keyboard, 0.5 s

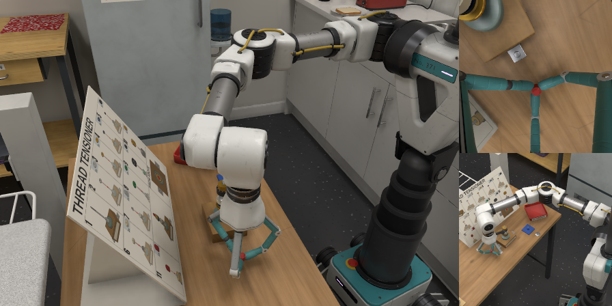R 29 644 497, 1 100 0, 75 0 -67, 9, tips 0 -9 166, 10 6 167, -10 5 166. Camera 640, 1 58 81, 100 -1 0

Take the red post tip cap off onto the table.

> f8 x9
